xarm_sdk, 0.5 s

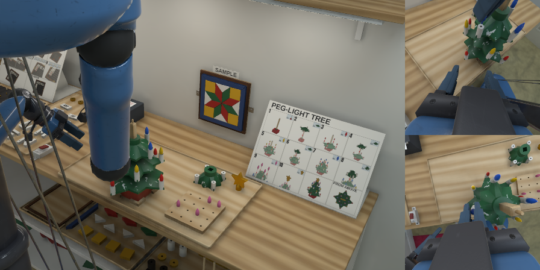R 473 27 247, 40 -7 -91, -18 -98 0, 12. L 407 141 198, 36 -62 -70, -86 -50 0, 62. Base. Camera -604 -678 989, 80 30 -52, 37 -93 4
right.set_servo_cartesian([473.0, 27.3, 246.6, -179.9, -23.9, -10.4])
right.set_gripper_position(105)
left.set_servo_cartesian([406.9, 140.9, 198.0, -179.9, -46.0, -59.7])
left.set_gripper_position(561)
base.move(0.0, 0.0, 0.0)

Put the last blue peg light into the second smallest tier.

right.set_servo_cartesian([472.6, 27.1, 242.9, -179.9, -23.8, -10.4])
right.set_gripper_position(0)
left.set_servo_cartesian([407.0, 140.9, 197.9, -179.9, -46.0, -59.7])
base.move(-0.1, 0.0, 0.0)
